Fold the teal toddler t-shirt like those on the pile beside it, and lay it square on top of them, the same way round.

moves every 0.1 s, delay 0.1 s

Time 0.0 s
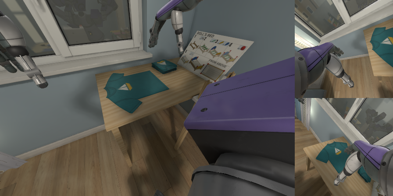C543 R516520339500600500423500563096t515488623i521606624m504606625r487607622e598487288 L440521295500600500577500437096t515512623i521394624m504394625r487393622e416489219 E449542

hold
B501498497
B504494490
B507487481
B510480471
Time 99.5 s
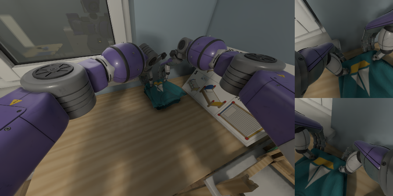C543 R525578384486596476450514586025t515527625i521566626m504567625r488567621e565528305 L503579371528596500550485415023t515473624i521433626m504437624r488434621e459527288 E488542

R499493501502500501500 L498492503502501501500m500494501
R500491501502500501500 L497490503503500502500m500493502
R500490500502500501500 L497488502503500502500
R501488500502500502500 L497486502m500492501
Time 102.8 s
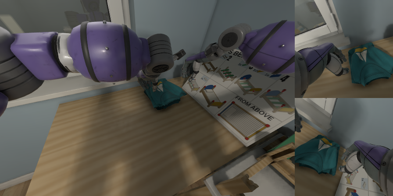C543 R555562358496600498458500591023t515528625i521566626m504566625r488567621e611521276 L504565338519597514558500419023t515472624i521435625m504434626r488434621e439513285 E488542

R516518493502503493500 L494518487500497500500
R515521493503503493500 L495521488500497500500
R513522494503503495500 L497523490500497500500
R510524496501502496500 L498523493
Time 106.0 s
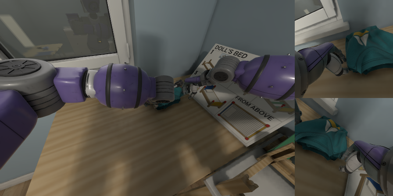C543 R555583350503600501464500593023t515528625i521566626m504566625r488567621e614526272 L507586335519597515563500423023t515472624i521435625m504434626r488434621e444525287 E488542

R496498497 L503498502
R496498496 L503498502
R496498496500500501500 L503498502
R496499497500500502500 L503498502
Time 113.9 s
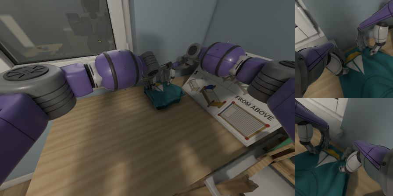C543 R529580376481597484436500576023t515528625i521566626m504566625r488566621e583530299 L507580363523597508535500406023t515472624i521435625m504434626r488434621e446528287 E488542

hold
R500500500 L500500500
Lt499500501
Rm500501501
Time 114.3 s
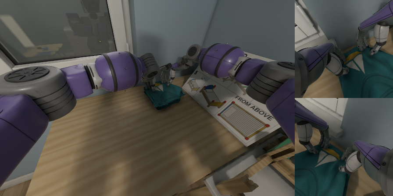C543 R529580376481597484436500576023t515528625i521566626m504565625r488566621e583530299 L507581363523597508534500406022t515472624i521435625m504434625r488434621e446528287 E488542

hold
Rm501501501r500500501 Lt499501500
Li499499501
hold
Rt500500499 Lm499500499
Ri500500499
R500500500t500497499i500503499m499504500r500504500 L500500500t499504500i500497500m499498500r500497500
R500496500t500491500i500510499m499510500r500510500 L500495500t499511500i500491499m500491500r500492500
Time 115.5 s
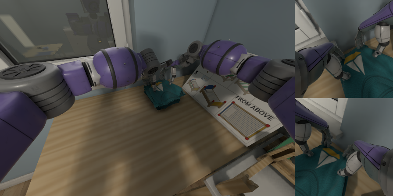C543 R529576376481597484436500577065t515509625i521588625m504590625r488589621e584528299 L507576363523597508535500406067t515496623i521411624m504415625r488418622e446526287 E488542

R500484500t500482500i500514501m500513500r500514501 L500484499t500511501i500487501m500483500r500482499
R500484500501500499500t500484498i500510500m500513500r500514501 L500483499t500513499i500487499m500484500r500485499
R501483499i500507499 L500482498t500509499i500492499r500491500
R503482496501501499500i500504499r500504500 L500482495500499500500r500493500
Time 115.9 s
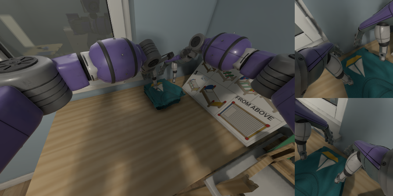C543 R529569376482597485436500577096t515489623i521603625m504605625r487606622e584525298 L507569362523597508534500406096t515510623i521395624m504395625r488397622e446523287 E488542

R505482494501502499500 L500482492500498500500
R507483492501503498500 L501482489500498501500e498485499
R508483490501503498500 L501483487500498501500
R509484489501503498500e515488490 L501484485500497501500
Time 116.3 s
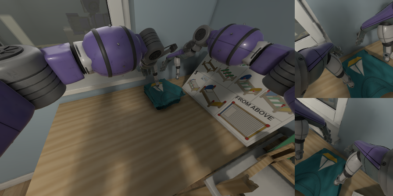C543 R532562373484598487439500579096t515488623i521606624m504606625r487606622e589522296 L507561358522597509537500407096t515512623i521394624m504394625r488394622e444517286 E488542

R509485489501503498500 L501486485499497501500
R509487489501503498500 L501487485499498501500
R509489488501503498500 L501489485499498501500
R509489488501503498500 L502489484499498501500
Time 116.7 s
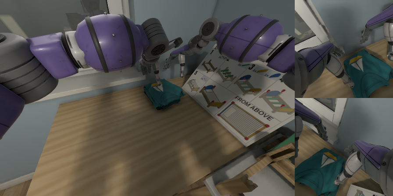C543 R536557369486599490442500582096t515488623i521606624m504606625r487606622e595519291 L508556352520597509541500409096t515512623i521394624m504394625r488394622e443514286 E488542

R509490487501503498500 L502489483499498501500
R510490487502502498500 L502490483499498501500
R510491486501502498500 L502492483499498501500
R510492487501502498500 L503493483499498501500
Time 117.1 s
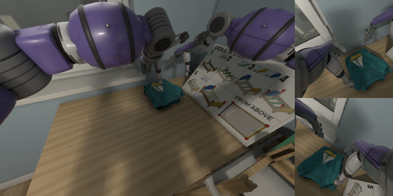C543 R540552363489599493445500584096t515488623i521606624m504606625r487606622e601517287 L508552345519598509543500410096t515512623i521394624m504394625r488394622e442511285 E488542

R509493486501503498500 L503493482
R509494486501503498500 L503494482499499501500
R509494486501502498500 L503495483499498501500e501491498
R509496487501502498500e509497490 L503496484499498502500
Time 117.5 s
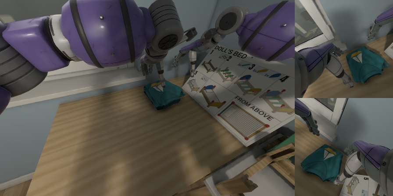C543 R544550357491599495449500586096t515488623i521606624m504606625r487606622e606516282 L510549338518598509546500411096t515512623i521394624m504394625r488394622e442509285 E488542

R510496488501502498500e510496488 L503496484
R509496488501502498500 L503497485499499501500
R506499490500501498500 L502499487
R503499494
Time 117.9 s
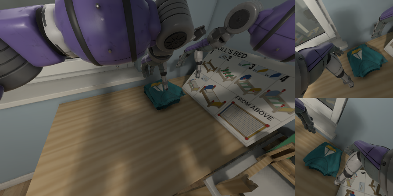C543 R547548353494600496451500587096t515488623i521606624m504606625r487606622e609515277 L511548331516598508547500412096t515512623i521394624m504394625r488394622e442506284 E488542

R501499498
L500500500
hold
hold
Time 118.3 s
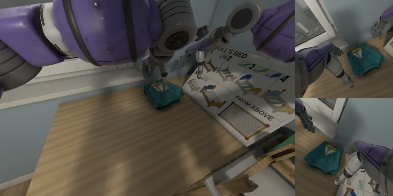C543 R548548352494600496451501587096t515488623i521606624m504606625r487606622e610515277 L511548331516598508547500412096t515512623i521394624m504394625r488394622e442506284 E488542

hold
hold
hold
hold
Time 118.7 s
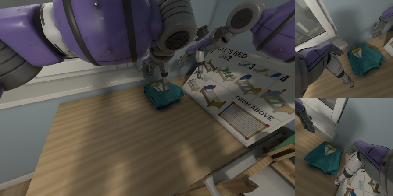C543 R548548352494600496451501587096t515488623i521606624m504606625r487606622e610515277 L511548331516598508547500412096t515512623i521394624m504394625r488394622e442506284 E488542

hold
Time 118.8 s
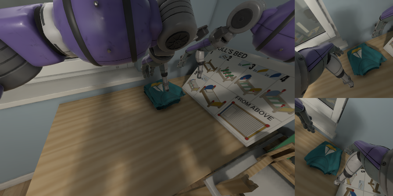C543 R548548352494600496451501587096t515488623i521606624m504606625r487606622e610515277 L511548331516598508547500412096t515512623i521394624m504394625r488394622e442506284 E488542

hold
hold
hold
hold
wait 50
done
